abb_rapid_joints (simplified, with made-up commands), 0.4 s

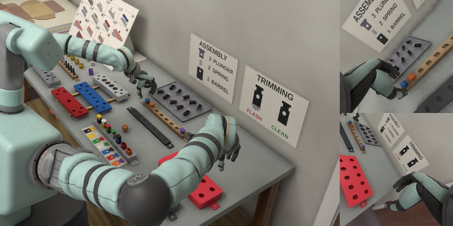R joints 68 125 -56 119 123 -51 22, 452 -425 193, 0 0 -100, 99 17 0, 37, tips 13 14 105, 18 65 105, 3 64 106. L joints 97 50 -81 88 81 -69 78, 648 100 71, -1 0 -100, -98 18 1, 38, tips 13 -14 104, 18 -64 105, 4 -65 106. Torso joints 159. Base. Camera -229 -843 934, 59 55 -60, 69 -72 3
T_ROB_R: MoveAbsJ [67.8,124.9,-55.9,119.0,122.5,-50.7,22.3], v10, fine, tool0;
T_ROB_R: g_MoveTo 37.5;
T_ROB_R: Set_thumb [12.9,14.5,104.8];
T_ROB_R: Set_index [18.2,64.8,105.3];
T_ROB_R: Set_middle [3.3,64.3,105.6];
T_ROB_L: MoveAbsJ [97.1,50.3,-81.2,88.3,81.3,-68.8,77.9], v10, fine, tool0;
T_ROB_L: g_MoveTo 37.7;
T_ROB_L: Set_thumb [12.6,-14.3,104.5];
T_ROB_L: Set_index [17.9,-64.4,105.1];
T_ROB_L: Set_middle [3.6,-64.7,105.8];
Set_torso [159.4];
Set_base [0.0,0.0,0.0];

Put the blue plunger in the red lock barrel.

T_ROB_R: Set_thumb [13.0,14.2,104.8];
T_ROB_R: Set_index [18.1,64.7,106.0];
T_ROB_R: Set_middle [3.3,64.4,105.6];
T_ROB_L: MoveAbsJ [95.4,48.8,-81.1,84.4,79.4,-66.5,75.5], v60, fine, tool0;
T_ROB_L: Set_thumb [12.8,-14.5,104.5];
T_ROB_L: Set_index [17.9,-64.1,105.1];
T_ROB_L: Set_middle [3.7,-64.8,105.7];
Set_base [0.1,0.1,0.0];
